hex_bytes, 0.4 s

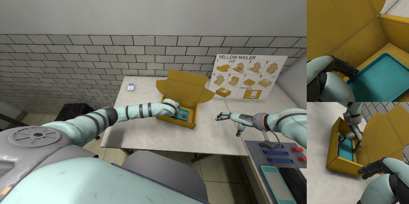R 339 455 194, 0 100 0, -59 0 80, 81, tips 13 -10 103, 18 89 104, 3 89 105. L 144 583 348, 19 98 -7, -33 0 -94, 72, tips 13 2 104, 18 -84 106, 4 -83 105. Base. Head 18 51. Camera 1459, -1 80 60, 100 1 0

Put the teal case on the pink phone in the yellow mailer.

80080080080080080000080080080080080080080080080080580480D8008008001527F98D47F47FF79D7EA7FE7997FB800800800800800
